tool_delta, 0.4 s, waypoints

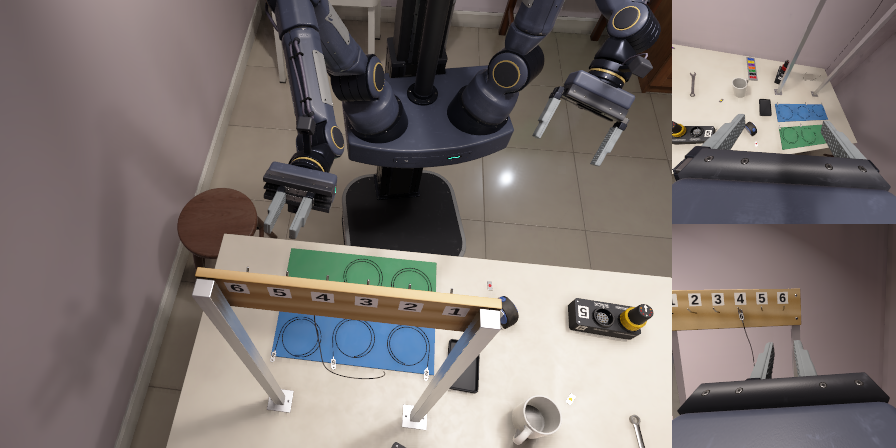R -96 621 354, -22 -29 -93, -97 -4 25, 28. L 411 709 568, -43 60 -68, -90 -26 35, 110. Base. Camera 1957, -2 87 50, 100 3 0

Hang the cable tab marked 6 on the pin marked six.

R527421519510531509500 L500500500500500500500
